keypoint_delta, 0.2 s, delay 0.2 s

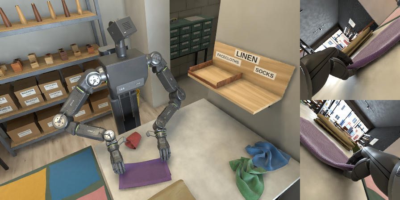R -218 880 577, 18 89 -42, 35 -45 -82, 15, tips 13 25 104, 18 53 105, 4 53 105, -10 52 102, -24 53 92. L 5 882 641, 6 85 -53, -11 53 84, 8, tips 13 -31 104, 18 -51 105, 4 -52 105, -11 -49 102, -23 -51 92. Base. Camera 907, -4 58 81, 100 8 0

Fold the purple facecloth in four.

R501500501496504507502496492t499495500i500505500m500506500r500508500l501507500 L500500500498508513502492488t499510501i499493500m500493500r500491500l500491500 B500500500
